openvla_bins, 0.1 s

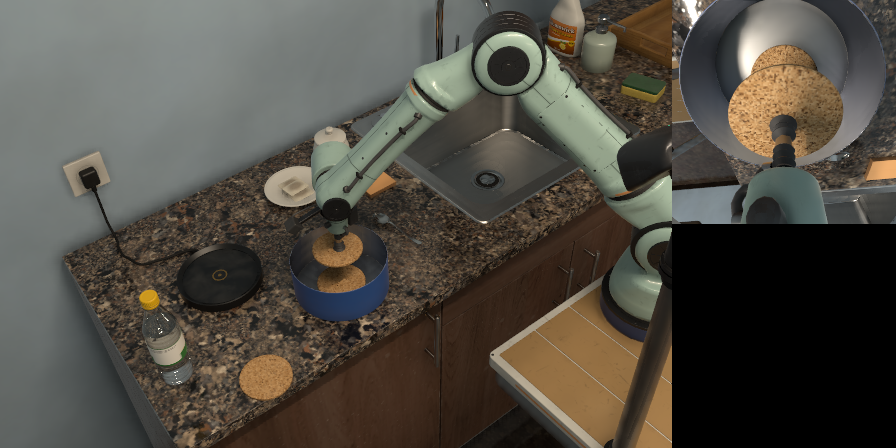R 6 47 1438, 5 73 68, -67 -48 56, 0. Camera 1108, -9 -74 -67

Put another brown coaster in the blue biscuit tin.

129 136 135 128 128 128 0
